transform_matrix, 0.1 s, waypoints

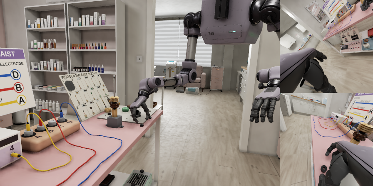R 476 -212 793, -1 34 -94, 100 -6 -3, 37, tips 15 11 115, 24 82 116, 5 43 75, -11 40 66, -27 38 60. L 292 316 897, 20 14 -97, -97 19 -17, 96, tips 15 12 123, 26 -105 124, 5 -106 125, -16 -106 122, -40 -102 103. Base. Camera 1165 587 1141, -63 -75 -18, -77 64 1
right matrix: 0.070 0.998 -0.011 0.476 0.938 -0.062 0.341 -0.212 0.339 -0.034 -0.940 0.793; gripper: 0.037; thumb: 0.015 0.011 0.115; index: 0.024 0.082 0.116; middle: 0.005 0.043 0.075; ring: -0.011 0.040 0.066; little: -0.027 0.038 0.060
left matrix: -0.164 -0.965 0.203 0.292 -0.970 0.195 0.144 0.316 -0.178 -0.173 -0.969 0.897; gripper: 0.096; thumb: 0.015 0.012 0.123; index: 0.026 -0.105 0.124; middle: 0.005 -0.106 0.125; ring: -0.016 -0.106 0.122; little: -0.040 -0.102 0.103
base: 0.000 0.000 0.000

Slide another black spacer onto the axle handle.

right matrix: 0.064 0.998 -0.019 0.476 0.938 -0.054 0.342 -0.212 0.340 -0.040 -0.939 0.789; gripper: 0.036; index: 0.024 0.081 0.115; middle: 0.005 0.044 0.075
left matrix: -0.156 -0.967 0.201 0.292 -0.972 0.187 0.145 0.316 -0.178 -0.173 -0.969 0.896
